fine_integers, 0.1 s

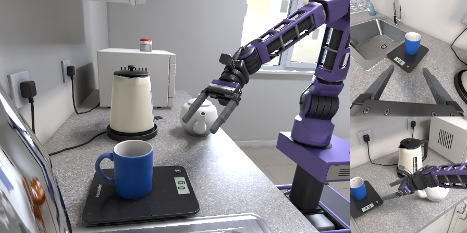R 554 222 130, 65 46 -61, 58 -82 0, 80. Camera 705 726 317, -16 -94 -31, -99 15 5
55362,22172,12961,-24785,-7860,-12234,7967

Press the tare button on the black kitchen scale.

done
